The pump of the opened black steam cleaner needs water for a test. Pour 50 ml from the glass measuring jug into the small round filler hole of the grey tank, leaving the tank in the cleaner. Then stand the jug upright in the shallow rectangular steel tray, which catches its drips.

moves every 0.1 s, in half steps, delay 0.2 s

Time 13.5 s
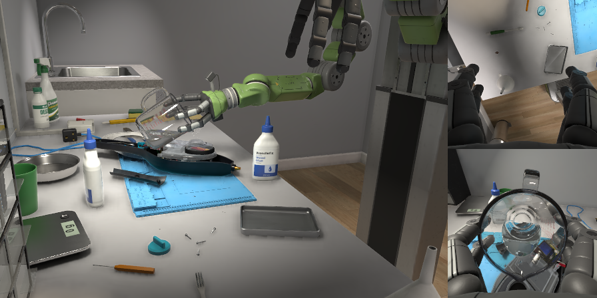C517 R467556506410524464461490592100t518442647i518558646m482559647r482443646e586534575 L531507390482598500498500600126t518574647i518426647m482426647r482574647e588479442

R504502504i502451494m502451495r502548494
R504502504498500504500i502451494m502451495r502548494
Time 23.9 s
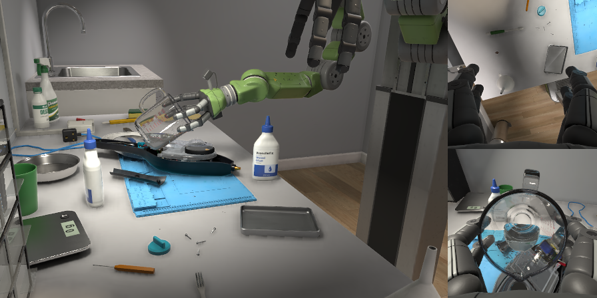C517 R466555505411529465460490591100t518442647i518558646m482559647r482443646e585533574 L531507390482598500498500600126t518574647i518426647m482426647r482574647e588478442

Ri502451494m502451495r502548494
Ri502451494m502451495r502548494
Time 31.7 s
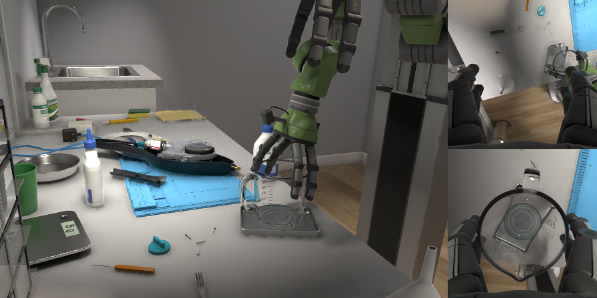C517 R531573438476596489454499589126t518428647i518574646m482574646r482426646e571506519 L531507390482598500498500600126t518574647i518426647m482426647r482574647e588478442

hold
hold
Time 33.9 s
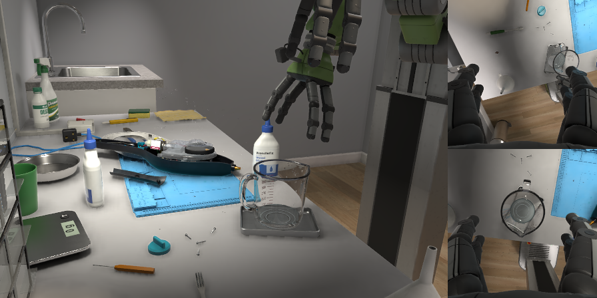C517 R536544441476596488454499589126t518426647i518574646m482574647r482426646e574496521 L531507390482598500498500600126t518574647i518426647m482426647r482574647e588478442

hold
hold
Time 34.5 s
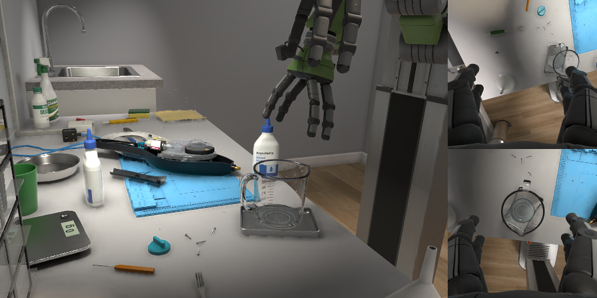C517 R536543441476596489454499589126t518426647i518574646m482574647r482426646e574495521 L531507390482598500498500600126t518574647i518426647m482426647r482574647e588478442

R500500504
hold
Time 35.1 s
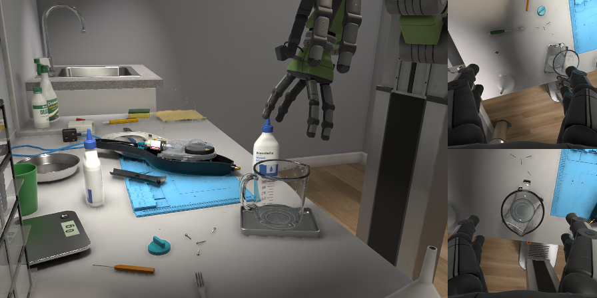C517 R536543441476596489454499589126t518426647i518574646m482574647r482426646e574495521 L531507390482598500498500600126t518574647i518426647m482426647r482574647e588478442

hold
hold
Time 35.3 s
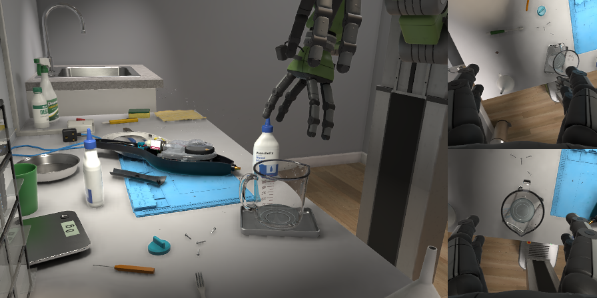C517 R536543441476596489454499589126t518426647i518574646m482574647r482426646e574495521 L531507390482598500498500600126t518574647i518426647m482426647r482574647e588478442

hold
hold
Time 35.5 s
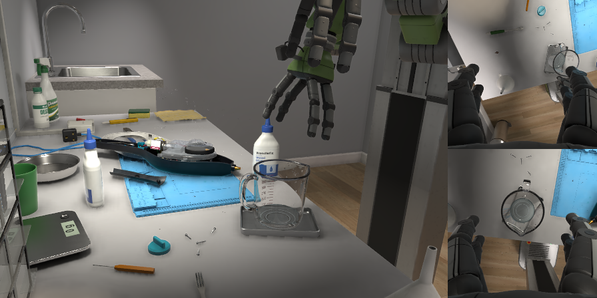C517 R536543441476596489454499589126t518426647i518574646m482574647r482426646e574495521 L531507390482598500498500600126t518574647i518426647m482426647r482574647e588478442

hold
hold
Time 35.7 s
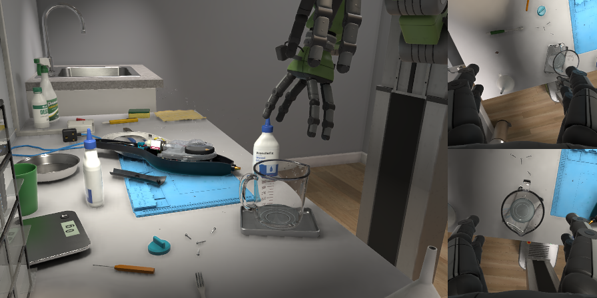C517 R536543441476596489454499589126t518426647i518574646m482574647r482426646e574495521 L531507390482598500498500600126t518574647i518426647m482426647r482574647e588478442

hold
hold
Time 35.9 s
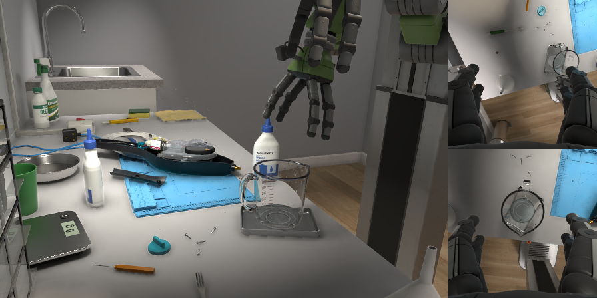C517 R536543441476596489454499589126t518426647i518574646m482574647r482426646e574495521 L531507390482598500498500600126t518574647i518426647m482426647r482574647e588478442

done
